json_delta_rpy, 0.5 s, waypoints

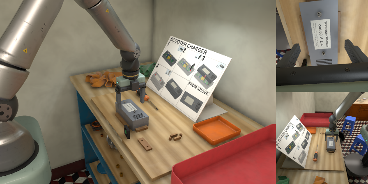R 504 154 895, 1 0 -100, 100 0 1, 96. Camera 119 -633 1391, 42 79 -45, 88 -47 1

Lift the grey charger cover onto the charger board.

{"arm": {"position": {"x": 0.6, "y": 0.2, "z": -38.8}, "rotation": {"roll": 0.0, "pitch": 0.1, "yaw": 0.5}}}
